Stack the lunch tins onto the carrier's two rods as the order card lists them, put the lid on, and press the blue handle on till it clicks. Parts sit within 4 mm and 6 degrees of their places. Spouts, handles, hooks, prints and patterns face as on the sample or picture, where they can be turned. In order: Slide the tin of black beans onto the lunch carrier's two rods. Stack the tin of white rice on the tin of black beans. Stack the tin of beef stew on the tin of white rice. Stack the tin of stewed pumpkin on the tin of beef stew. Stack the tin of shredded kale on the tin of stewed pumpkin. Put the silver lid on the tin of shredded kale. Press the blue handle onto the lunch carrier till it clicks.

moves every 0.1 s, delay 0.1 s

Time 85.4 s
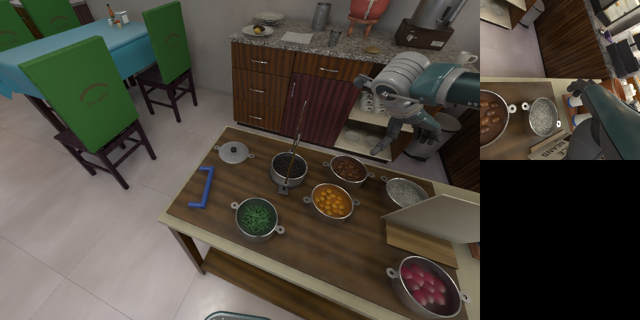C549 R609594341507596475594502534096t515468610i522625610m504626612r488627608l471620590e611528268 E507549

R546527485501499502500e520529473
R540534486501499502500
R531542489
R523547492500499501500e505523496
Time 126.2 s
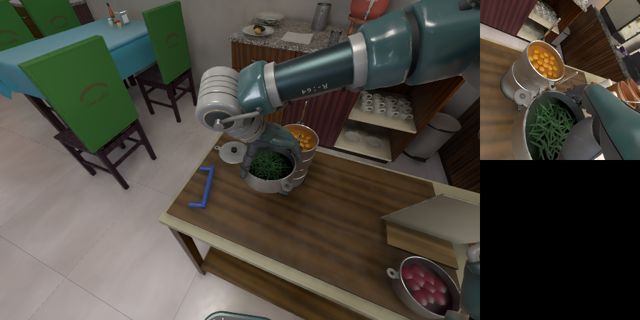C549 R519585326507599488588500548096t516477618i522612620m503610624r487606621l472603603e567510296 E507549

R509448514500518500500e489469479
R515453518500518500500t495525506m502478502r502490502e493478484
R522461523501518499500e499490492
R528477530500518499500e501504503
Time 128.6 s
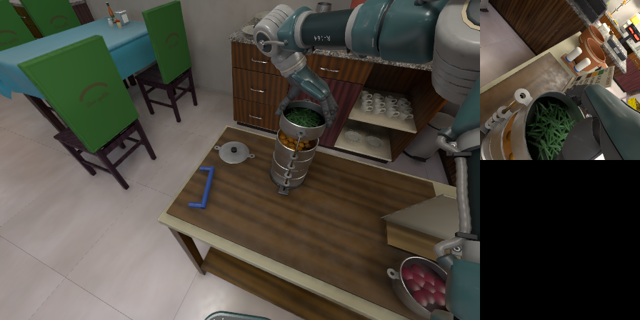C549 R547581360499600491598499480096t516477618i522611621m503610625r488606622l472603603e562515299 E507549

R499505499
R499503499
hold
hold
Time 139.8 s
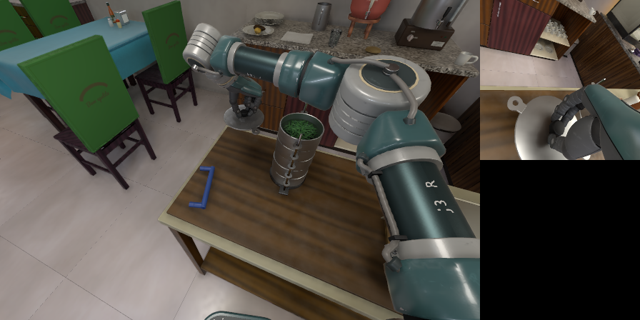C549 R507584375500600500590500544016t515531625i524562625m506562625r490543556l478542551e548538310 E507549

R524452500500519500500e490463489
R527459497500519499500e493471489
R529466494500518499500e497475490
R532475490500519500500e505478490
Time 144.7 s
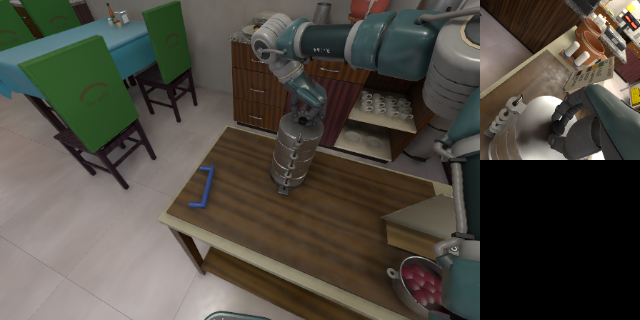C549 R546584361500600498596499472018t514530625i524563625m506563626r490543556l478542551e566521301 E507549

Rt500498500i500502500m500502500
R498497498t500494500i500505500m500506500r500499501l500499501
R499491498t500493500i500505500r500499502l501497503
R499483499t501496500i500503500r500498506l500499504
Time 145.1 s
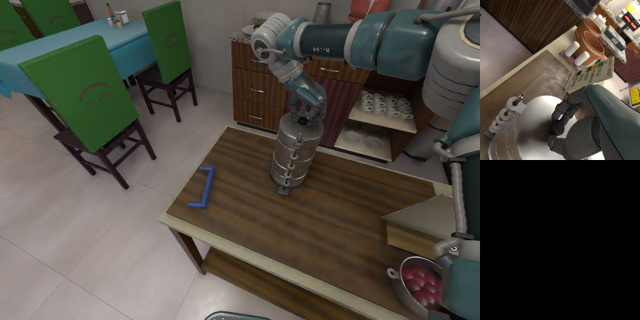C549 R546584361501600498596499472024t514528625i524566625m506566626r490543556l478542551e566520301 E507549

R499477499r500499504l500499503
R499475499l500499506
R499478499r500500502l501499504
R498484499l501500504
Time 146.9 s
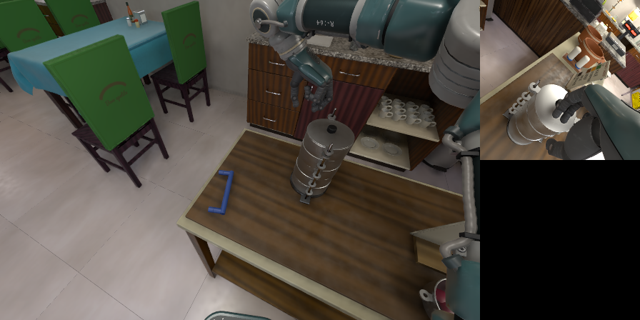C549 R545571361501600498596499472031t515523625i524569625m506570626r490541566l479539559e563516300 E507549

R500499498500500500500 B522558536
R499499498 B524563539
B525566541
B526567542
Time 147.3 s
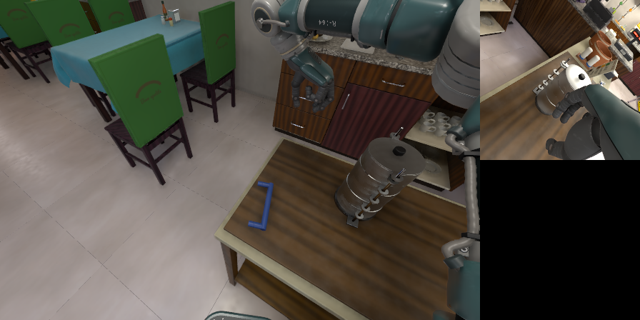C549 R546571361500600498596499472031t515523625i524569625m506570626r490541566l479539559e564515299 E507549

B525567542
B525566541
B524565540
B524562538
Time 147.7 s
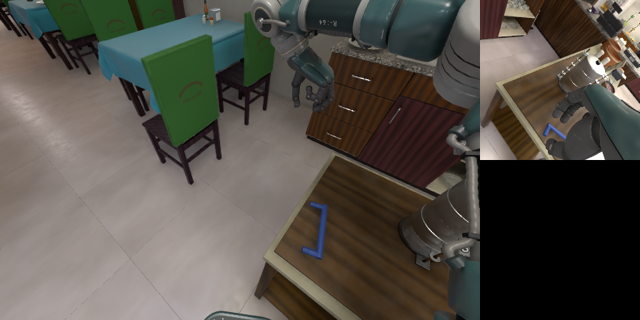C549 R546571360500600498596499472031t515523625i524569625m506570626r490541566l479539559e565515299 E507549

B522557535
B520552532
B518546529
B515539524
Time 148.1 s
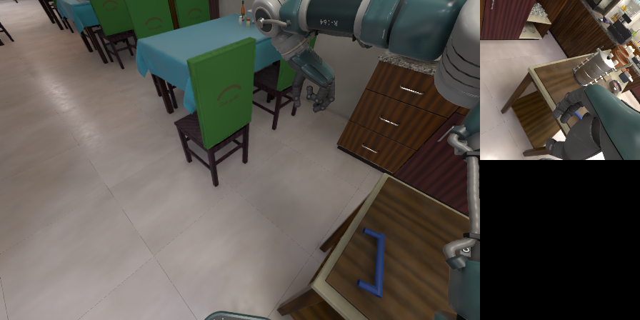C549 R546571360501600498596499472031t515523625i524569625m506570626r490541566l479539559e565515298 E507549

B512531519
B509523514
B506514509
hold
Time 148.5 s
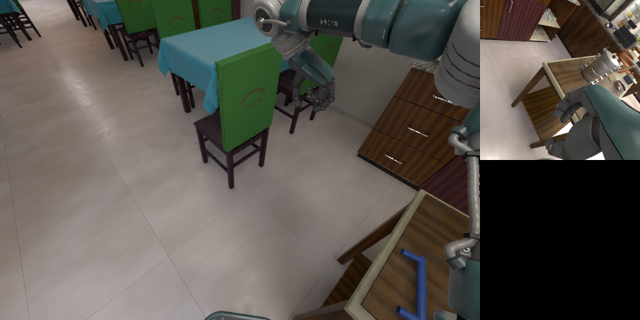C549 R546571360501600498596499472031t515523625i524569625m506570626r490541566l479539559e566515298 E507549

hold
hold
hold
R498500500
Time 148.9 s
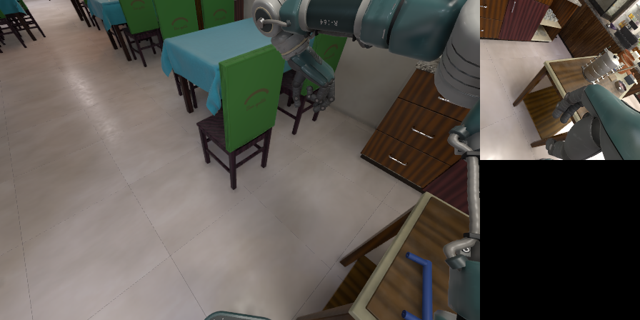C549 R546571360500600498596499472031t515523625i524569625m506570626r490541566l479539559e565515299 E507549

hold
hold
hold
hold
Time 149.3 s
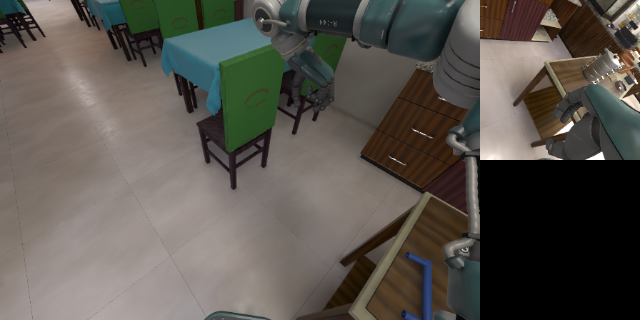C549 R546571361500600498596499472031t515523625i524569625m506570626r490541566l479539559e565515299 E507549

E493499
E474495
E444489
E410482
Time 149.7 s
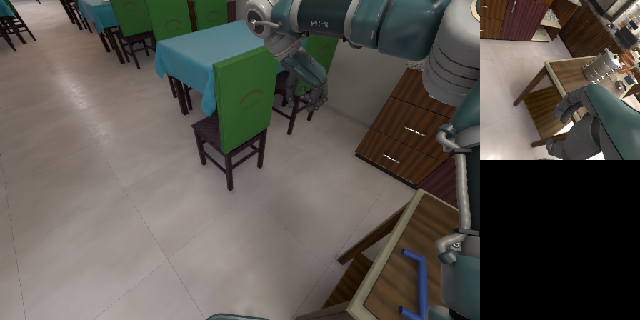C548 R539571363501600498597499477031t515523625i524569625m506570626r490541566l479539559e561515302 E504548

E380476
E358472
E347470
E347470
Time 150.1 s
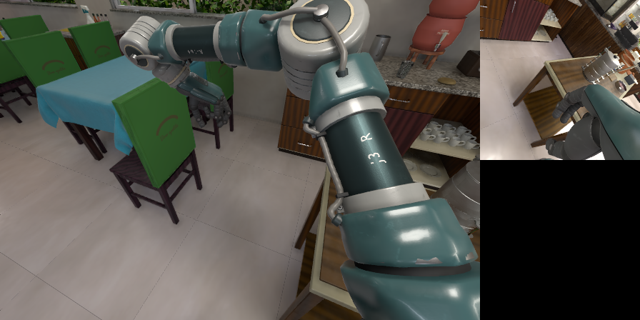C543 R472573363501600499597499526031t515523625i524569625m506570626r490541566l479539559e520517321 E475542

E358472
E380477
E410483
E446489
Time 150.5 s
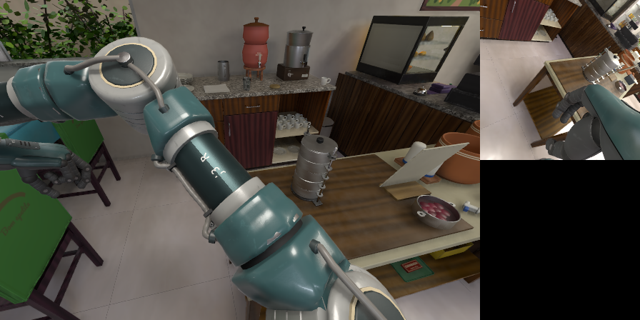C536 R402576324502600500566499575031t515523625i524569625m506570626r490541566l479539559e466520314 E442536

hold
hold
hold
hold
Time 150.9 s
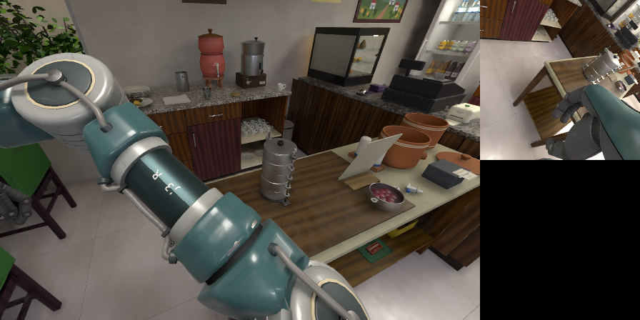C534 R390576309502600500556499583031t515523625i524569625m506570626r490541566l479539559e454521309 E434534

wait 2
R509504502e505496504
R519509506500501500500e513491510
R531514512500503500500e521493520
R539518515500504500500e526497527
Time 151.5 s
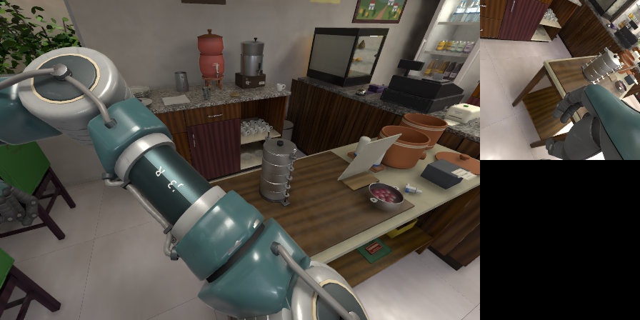C534 R394578310502600500556499583031t515523625i524569625m506570626r490541566l479539559e457519311 E434534

R544522517500504500500
R547523518500503500500
R548524518500503500500
R549524519500504500500
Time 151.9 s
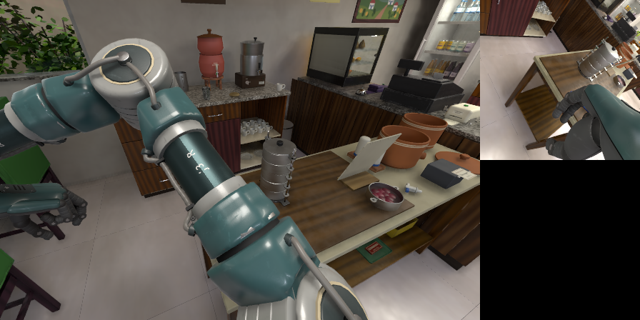C534 R411587317501600500560499580031t515523625i524569625m506570626r490541566l479539559e470518323 E434534

R549524519500504500500
R548525518500504500500
R548524518500504499500
R548524519500504499500
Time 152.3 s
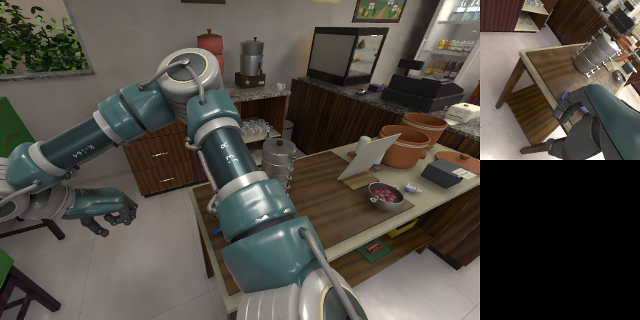C534 R431598325500600500564500577031t515523625i524569625m506570626r490541566l479539559e485522335 E434534

R548524519500504500500
R549524519501503500500
R549524518501503500500
R548524518500504500500e553538516
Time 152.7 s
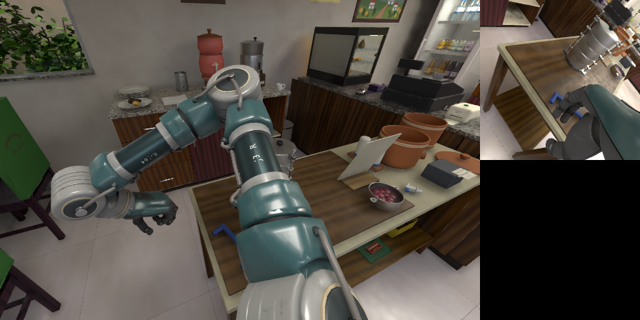C534 R451608334500600500568500574031t515523625i524569625m506570626r490541566l479539559e503530343 E434534

R547525518500504500500e557550513
R548525519500503500500e561552506
R548525518501503500500e560547498
R547525518501504500500e559539491
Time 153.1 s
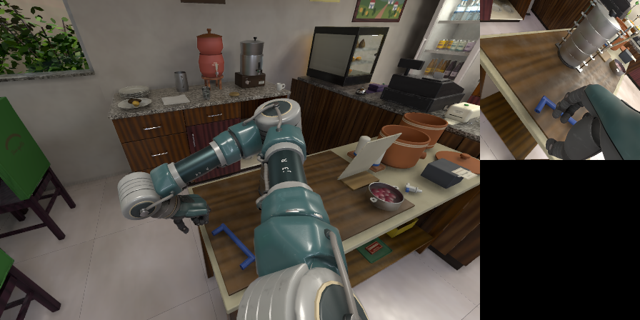C534 R471619342500600499571501570031t515523625i524569625m506570626r490541566l479539559e527548348 E434534

R545529517e554531486
R542532515500503500500e546522485
R535534511
R527532507
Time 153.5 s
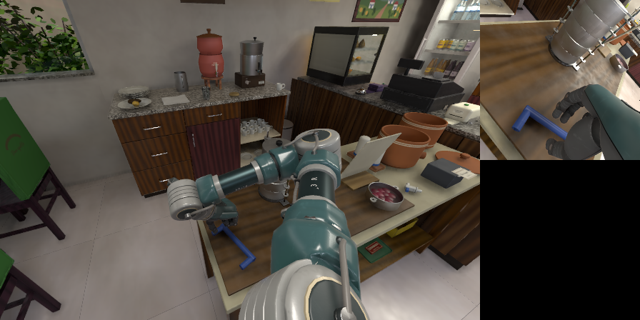C534 R490631349500600499574501567031t515523625i524569625m506570626r490541566l479539559e548561343 E434534

R518526504
R511518501
R505510500
Re497495502
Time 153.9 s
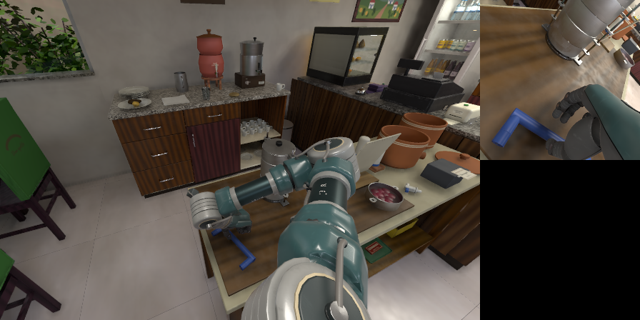C534 R498643352500600499575500566031t515523625i524569625m506570626r490541566l479539559e555564340 E434534

hold
hold
R503504493500501500500
R506509489
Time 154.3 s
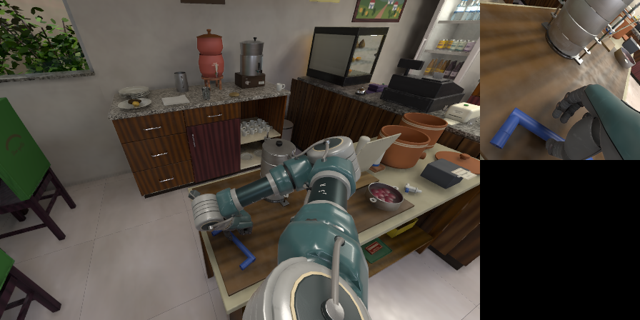C534 R499644352500600500575500566031t515523625i524569625m506570626r490541566l479539559e554563340 E434534

R505514491501501500500
R502515495
R500510498500500500500
Ri499501500
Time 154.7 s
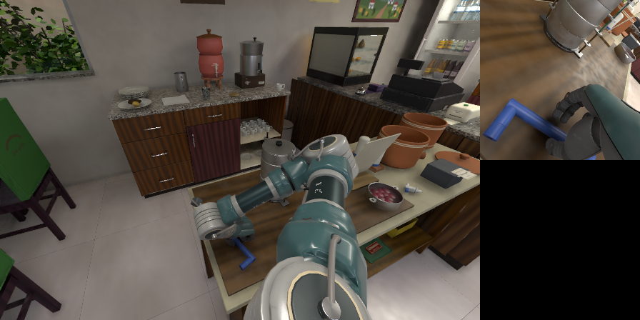C534 R500649349500600501576500565031t515523625i524569625m506570625r490541566l479539559e552563341 E434534

hold
hold
R501502499t500505500i500496500m500495500
R501500499
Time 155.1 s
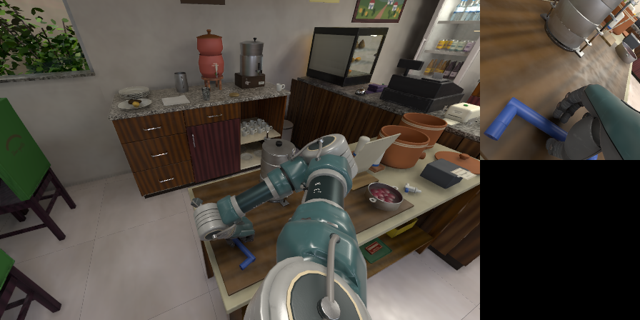C534 R500649349500600500576500565031t515524624i523570625m506570625r490541566l479539559e552563342 E434534

Rt500506500m500495500
Rt500506499i500496500m500495500
Rt500506499i500496500m500495500
Rt500505500i500496500m500495500
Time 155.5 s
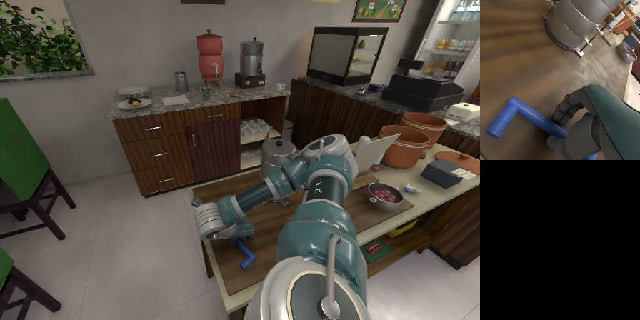C534 R501649349500600500576500565021t515528625i523564625m506563625r490541566l479539559e553563341 E434534

R500499499t500504500i500496500m500495500
Rt500499500i500496500m501500500
R500500499i500498500m500501499
Rt501508498i500498499m500497498
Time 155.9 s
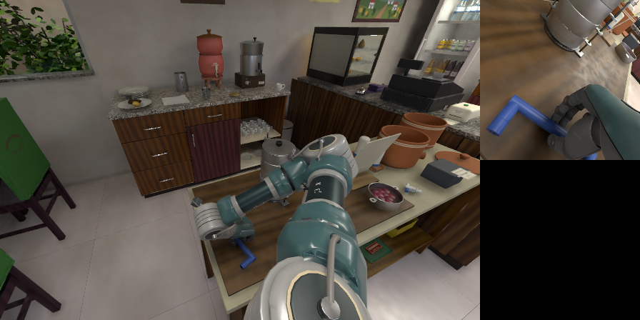C534 R501649349500600500576500565016t515529625i524561625m507561626r490541566l479539559e553563341 E434534

Rt501516495i499496498m499493497r500500497l500500497
Rt502520494i499494498m499491497
Ri499493498l501500497
Rt501517495m500491497r500500497l501501498
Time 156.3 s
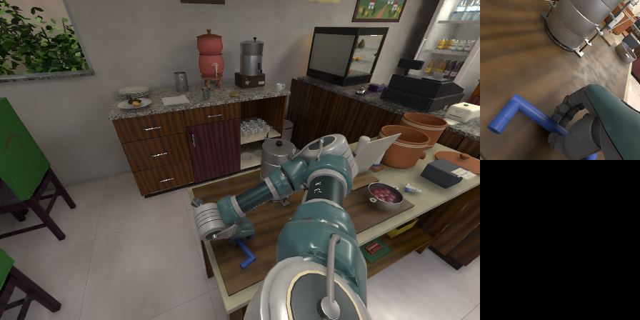C534 R501649349500600500576500565013t515532624i524561625m506560625r490541563l479539557e553563341 E434534

Rl501501498
Ri499492497r500500497l500500498
Rr500500497l500500498
hold
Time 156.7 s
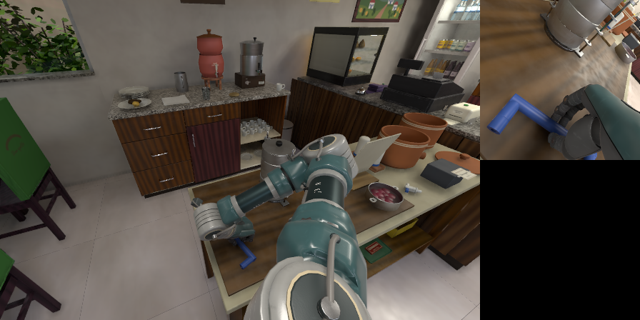C534 R501649349500600500576500565013t515532624i524561625m507560625r490541560l479540554e553563341 E434534

Rm499491496r500501497l500501498
R499500500
hold
Ri498493498r499501499l500501499
hold
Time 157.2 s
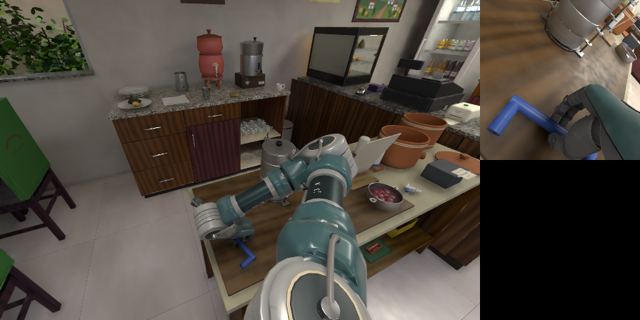C534 R500649349500600500576500565013t515532624i524560625m506560625r490542557l479541552e552563341 E434534

hold
R500489498
R500477498e512500495
R500464499500501500500e516497493
R501456500500502500500e516498491
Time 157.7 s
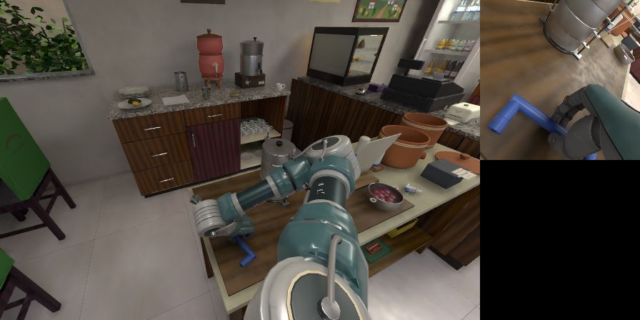C534 R500644349500600500576500565013t515532624i523561625m506560625r490542557l478542551e555563340 E434534

R503457503502502498500
R505463507503502497500
R505467509503502496500e505496498
R506473509504502495500
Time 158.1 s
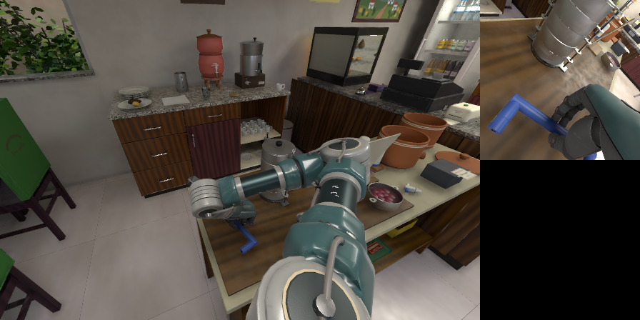C534 R501628351502600502578497563013t515532624i523561625m506560625r490542557l478542551e560562337 E434534

R506481509504501495500
R506485510504501495500
R507486510503501495500
R506486509504501495500e497476500
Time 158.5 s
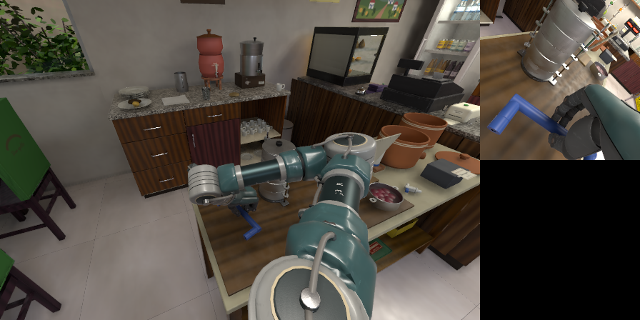C534 R505618356509599507579489561013t515532624i523561625m506560625r490542557l478542551e560558337 E434534

R507485510504501495500e495470500
R508480513505501494500e494467499
R510475517506502493500e493467498
R511474518507502492500e493468497
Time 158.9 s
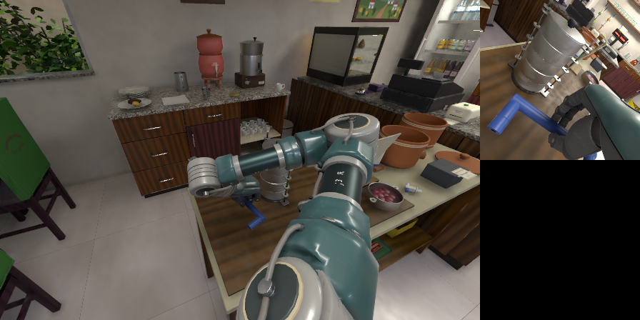C534 R508611361517598512578479559013t515532624i523561625m506560625r490542557l478542551e558547337 E434534

R514470522508502490500e492465495
R517464527509502488500e489462493
R519459531510503486500e486457491
R520458531510503486500e480452488
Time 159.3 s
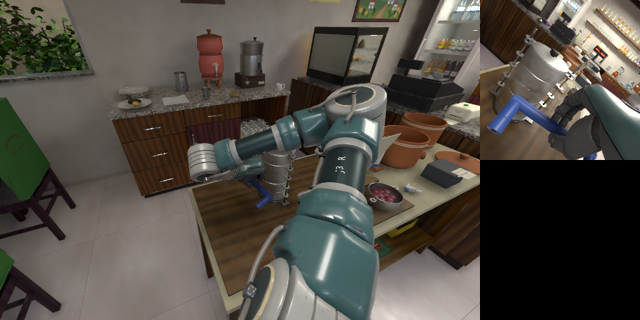C534 R514599371531593522576462553013t515532624i523561625m506560625r490542557l478542551e555533335 E434534

R520459531510503486500e472448485
R520459531510503485500e465449484
R518464530511503485500e459459487
R516472526511502484500e459474494
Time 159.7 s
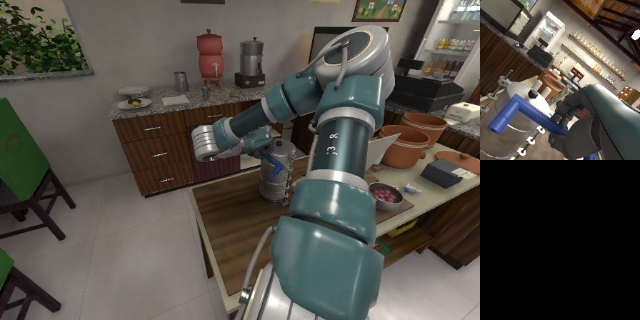C534 R523581385551580532567440543013t515532624i523561625m506560625r490542557l478542551e544512330 E434534

R514482523511502483500e466491503
R513488520511502483500
R513493517510501483500e471508512
R512496515510501483500t501516495m499490495r500501499e465509511
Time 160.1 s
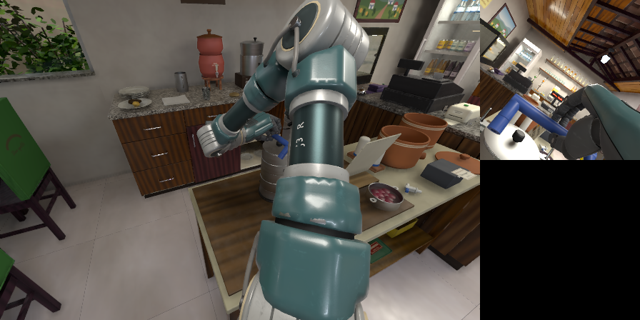C534 R529572396569560541552420531013t515532624i523561625m506560625r490542557l478542551e529506330 E434534

R510498513511501483500e465515514
R509501512511501483500e464521515
R510504512510501483500e465525516
R510505512510501483500e464530515
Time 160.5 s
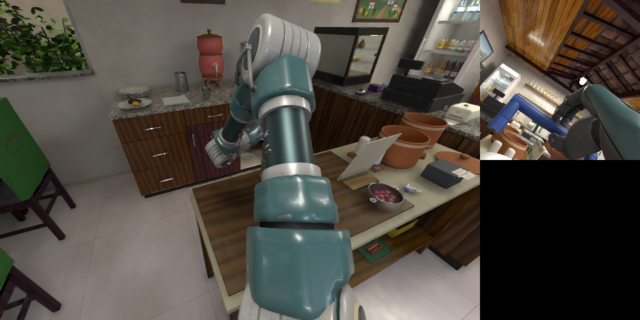C534 R534570403581535547530406517013t515532624i523560625m506559625r490543556l478542551e514511335 E434534

R509505510509501484500e470532514
R507504508508501486500e481532513
R506504506506500489500
R505503504505500493500
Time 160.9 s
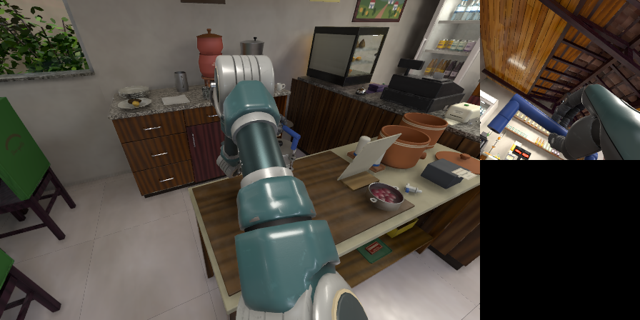C534 R537571408587509548508400505013t515532624i523560625m506559624r490543556l478542551e502523340 E434534

R503502501503500496500
R501500499501500498500
hold
hold
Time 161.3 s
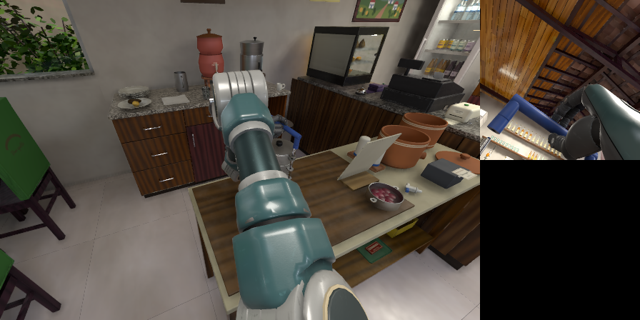C534 R538572409587500549500400500013t515532624i523560625m506559624r490543556l478542551e501528342 E434534

Rt500517495m500491496
R499499498498500500500
R497499497496500500500
R496499497496500501500
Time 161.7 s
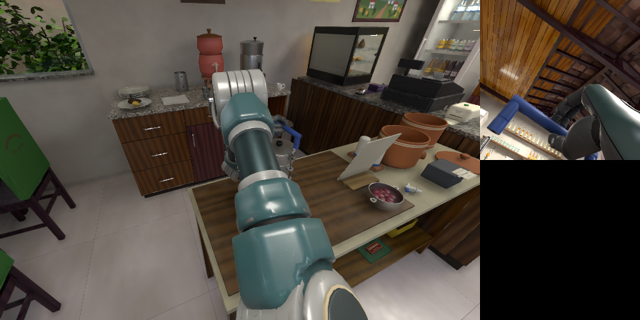C534 R538572409587501549500400502013t515532625i523560625m506559624r490543556l478542551e501528342 E434534

R497500497497500501500
hold
hold
hold
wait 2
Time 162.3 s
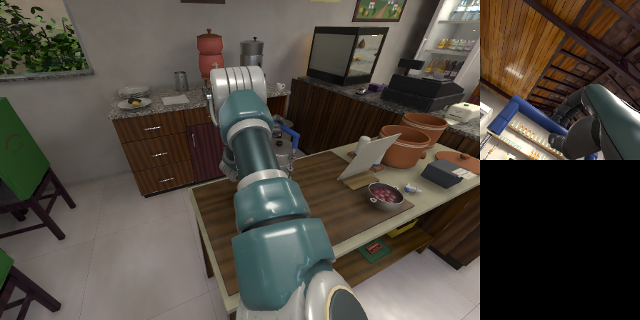C534 R537573409587503549501400506013t515532625i523560625m506559624r490543556l478542551e500526341 E434534

R501498497
hold
R501499498
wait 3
R500501498501500501500
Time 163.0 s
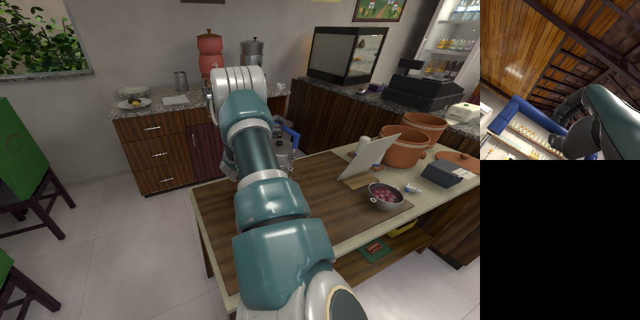C534 R537573408587503549501400506013t515532625i523560625m506559624r490543556l478542551e500526341 E434534

R500503498
R501504499
R501503499
R501503498
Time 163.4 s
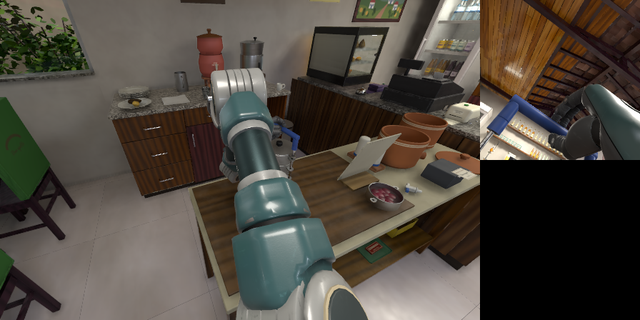C534 R537574409587504549501400505013t515532625i523560625m506559624r490543556l478542551e501527342 E434534

R501504498
R501504499
R500503499
R500501498
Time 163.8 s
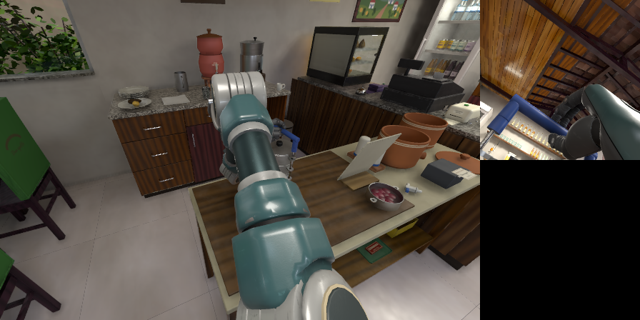C534 R537576409587504549501400505013t515532625i523560625m506559625r490543556l478542551e501528342 E434534

hold
R501499498
hold
R501501498
R501505498500500501500
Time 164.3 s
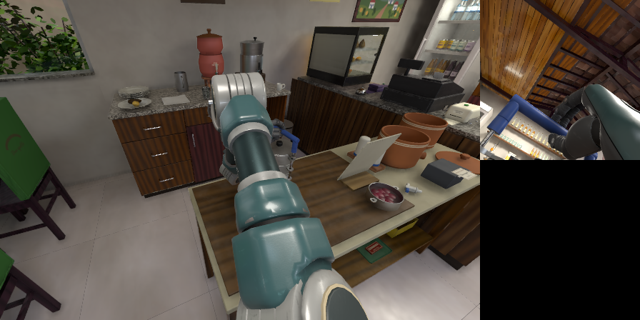C534 R537576409587504549501400505013t515532625i523560625m506559625r490543556l478542551e501529342 E434534

R501509499t499517494
R502510499499500501500
R502512499t499514495i499491497m500488495
R502514499t499511496i499489496
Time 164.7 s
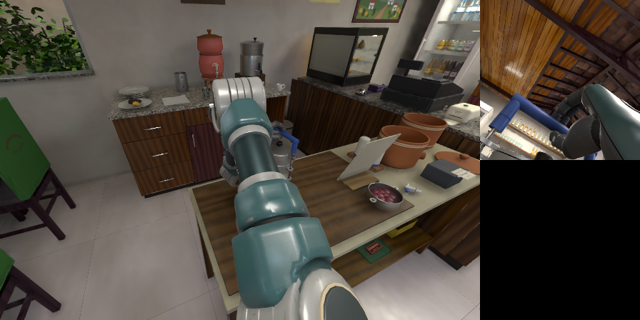C534 R537579409587504549502400505013t514536623i524564626m506564626r490543556l478542551e501531344 E434534

R503514500498501502500t502512496i499488497m499487496
R503512500i498486496
R503510500498500502500m498483494
hold
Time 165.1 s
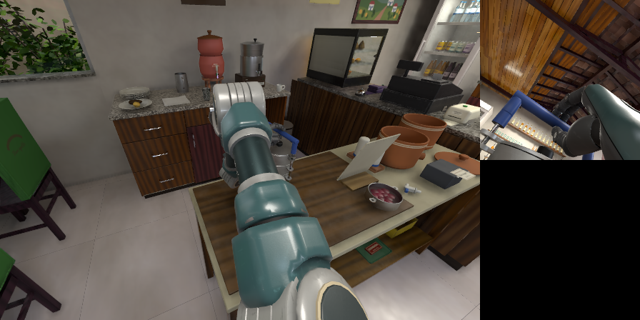C534 R537581410587504548502400504012t515543621i525570627m507570628r490543556l478542551e501533346 E434534

hold
R503503500498500501500
R503498500
R502494500499500500500
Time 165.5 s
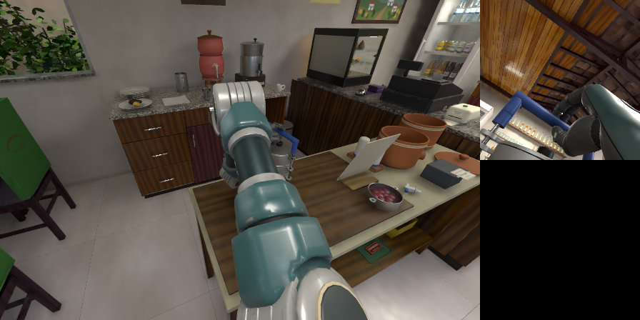C534 R537580410587504549502400505012t515542622i524569627m506568627r490543556l478542551e501533345 E434534

R502492499t502509496i499486496m500485495
R502493498i499490497m500488496
R502495498501500500500
hold
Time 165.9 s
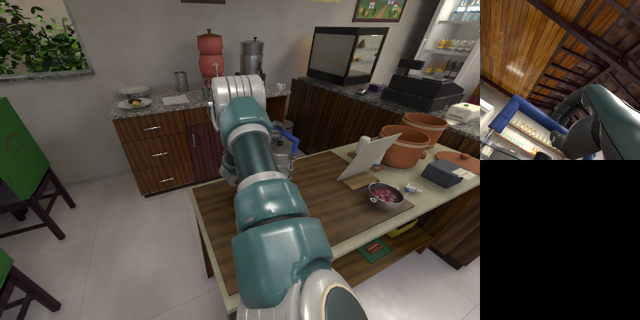C534 R537578408587505549502400506012t514536623i524563625m507562626r490543556l478542551e501530343 E434534

hold
R502498498t502511497i499495499m500494498
R501498498t501504499i500498500m500498499
R498498497t500499500i500501500m500501500
R495497495t500499500i500502500m500501500
